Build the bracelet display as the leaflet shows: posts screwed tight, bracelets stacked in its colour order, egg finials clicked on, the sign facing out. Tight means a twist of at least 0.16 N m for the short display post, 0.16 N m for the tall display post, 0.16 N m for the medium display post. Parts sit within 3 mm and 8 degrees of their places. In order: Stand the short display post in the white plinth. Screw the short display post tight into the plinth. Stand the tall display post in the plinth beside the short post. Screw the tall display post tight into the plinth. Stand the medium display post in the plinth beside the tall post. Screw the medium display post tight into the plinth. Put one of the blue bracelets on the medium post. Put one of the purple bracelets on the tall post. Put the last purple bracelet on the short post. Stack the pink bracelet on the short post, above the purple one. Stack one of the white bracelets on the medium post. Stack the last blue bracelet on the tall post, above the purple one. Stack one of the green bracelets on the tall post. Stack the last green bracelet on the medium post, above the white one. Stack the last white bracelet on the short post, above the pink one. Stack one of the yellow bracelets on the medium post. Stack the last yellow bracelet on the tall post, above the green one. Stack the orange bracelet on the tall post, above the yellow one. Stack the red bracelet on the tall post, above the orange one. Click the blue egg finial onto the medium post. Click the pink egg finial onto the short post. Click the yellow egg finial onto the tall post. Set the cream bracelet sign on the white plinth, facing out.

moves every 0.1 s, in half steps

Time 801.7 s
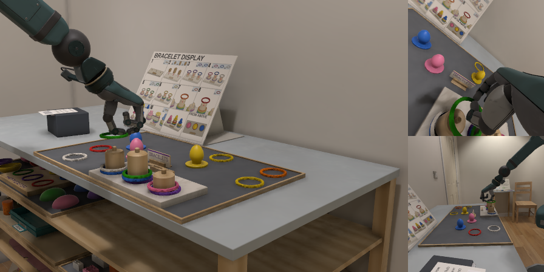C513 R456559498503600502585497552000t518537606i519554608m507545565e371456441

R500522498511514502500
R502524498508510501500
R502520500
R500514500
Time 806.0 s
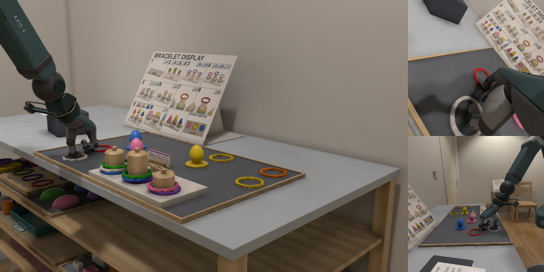C513 R419583540500600500550500587006t517532606i518562608m506543574e380462465

hold
hold
Rt500505500i500496500
hold
Ri500495500
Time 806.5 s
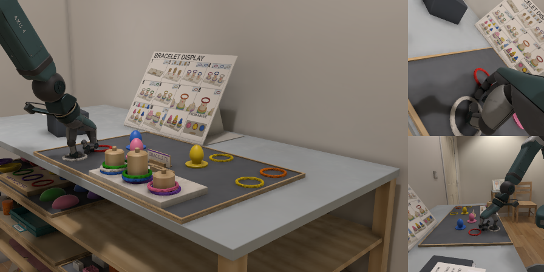C513 R419583541500600500550500587002t517535606i518560608m506543574e380463465

Ri500495500
Rt500501500
Rt500501500i500495500
Rt500496500i500495500
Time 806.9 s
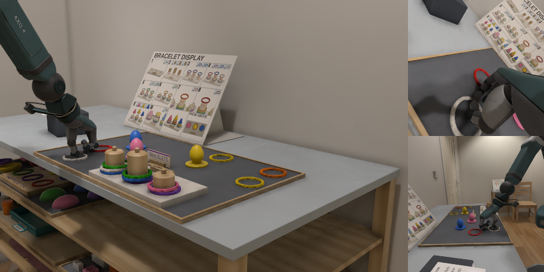C513 R419583541500600500550500587000t517537606i519556608m506543574e380463465

Rt500496500
Rt500500499i500499499
Rt501505498i501498498m500500497
hold
